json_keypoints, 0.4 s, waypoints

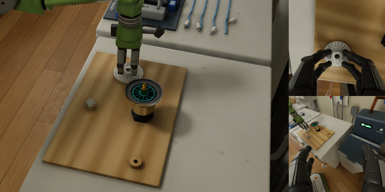R 590 -50 267, 36 70 -62, 85 -52 -10, 126, tips 18 -74 147, 18 74 147, -18 74 147, -18 -74 147. L 475 557 42, 0 0 -100, 47 -88 0, 26, tips 18 21 147, 18 -21 147, -18 -21 147, -18 21 146. Base. Camera 944 -181 807, -34 61 -71, 85 53 5
{"right": {"points": [547.1, -134.8, 341.2, 527.8, -12.6, 274.5, 652.1, -88.1, 260.3], "thumb": [18.4, -73.8, 146.7], "index": [18.4, 73.7, 146.7], "middle": [-18.4, 73.7, 146.7], "ring": [-18.4, -73.7, 146.7]}, "left": {"points": [474.4, 557.4, 162.5, 485.6, 536.8, 42.6, 463.9, 577.4, 42.4], "thumb": [18.3, 21.2, 146.6], "index": [18.4, -20.8, 146.6], "middle": [-18.4, -21.4, 146.7], "ring": [-18.4, 21.3, 146.3]}, "base": [0.0, 0.0, 0.000]}

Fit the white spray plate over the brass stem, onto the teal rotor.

{"right": {"points": [547.0, -134.9, 341.2, 527.6, -12.8, 274.6, 651.9, -88.2, 260.3]}, "left": {"points": [473.9, 557.5, 151.3, 482.2, 542.7, 31.3, 466.7, 571.9, 31.2], "thumb": [18.3, 13.7, 146.6], "index": [18.4, -13.8, 146.7], "middle": [-18.4, -14.3, 146.7], "ring": [-18.4, 15.9, 146.3]}, "base": [0.2, 0.0, 0.000]}
